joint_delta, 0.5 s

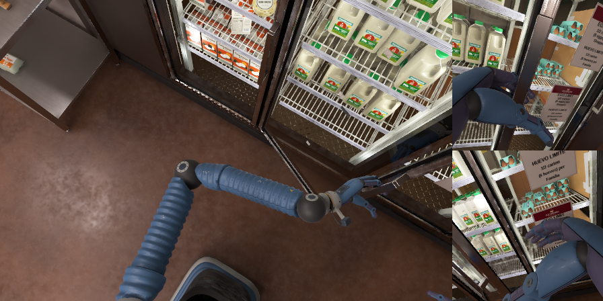R joints 38 45 24 115 75 -89 64, 638 -494 1159, 33 82 -47, 93 -38 0, 116, tips 15 -27 139, 23 111 142, 6 111 142, -11 112 137. L joints 77 17 -57 109 29 -61 109, 740 -227 1134, 19 -89 -42, -98 -13 -17, 63, tips 15 -2 143, 23 -80 142, 6 -80 142, -11 -80 137. Torso joints 272. Camera 380 122 2298, 21 13 -97, 52 -85 0

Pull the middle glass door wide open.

L478622528646638549447498t500500500i500504500m500500500r500503499
